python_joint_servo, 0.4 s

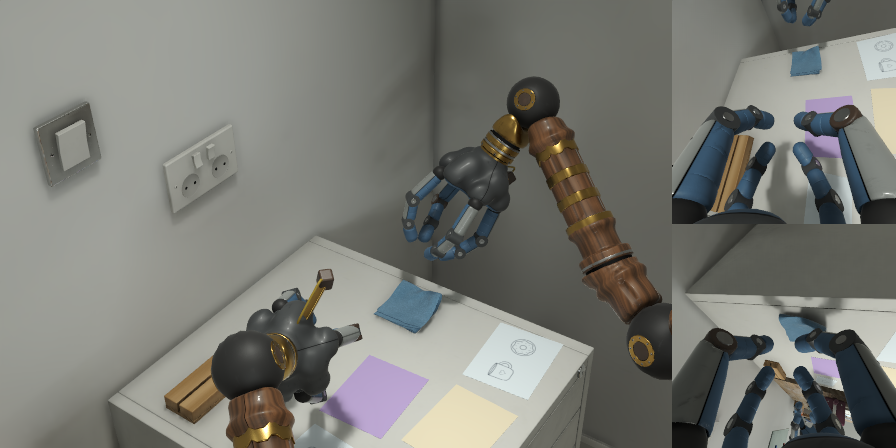R joints 8 28 17 102 33 -116 -133, 732 -309 862, 35 50 -79, -65 74 18, 45, tips 0 -32 179, 32 0 178, 0 32 179, -32 0 179. L joints 51 43 -74 107 70 -65 83, 718 19 892, 31 -75 -59, -78 -55 30, 42, tips 0 31 179, 31 0 179, 0 -31 179, -31 0 179. Torso joints 266. Camera 67 759 1775, 52 -64 -57, -80 -60 -5
right.servo_j([0.142, 0.482, 0.290, 1.779, 0.575, -2.019, -2.330])
right.gripper.move(0.045)
right.move_thumb(0.000, -0.032, 0.179)
right.move_index(0.032, 0.000, 0.178)
right.move_middle(0.000, 0.032, 0.179)
right.move_ring(-0.032, 0.000, 0.179)
left.servo_j([0.885, 0.742, -1.286, 1.872, 1.221, -1.135, 1.450])
left.gripper.move(0.042)
left.move_thumb(0.000, 0.031, 0.179)
left.move_index(0.031, 0.000, 0.179)
left.move_middle(0.000, -0.031, 0.179)
left.move_ring(-0.031, 0.000, 0.179)
torso.move(0.266)

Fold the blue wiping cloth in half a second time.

right.servo_j([0.409, 0.523, -0.177, 1.872, 0.577, -2.016, -2.161])
right.gripper.move(0.044)
right.move_thumb(0.000, -0.032, 0.178)
right.move_middle(0.000, 0.032, 0.178)
right.move_ring(-0.032, 0.000, 0.178)
left.servo_j([0.884, 0.742, -1.287, 1.871, 1.220, -1.135, 1.449])
left.move_thumb(0.000, 0.031, 0.178)
left.move_ring(-0.032, 0.000, 0.179)
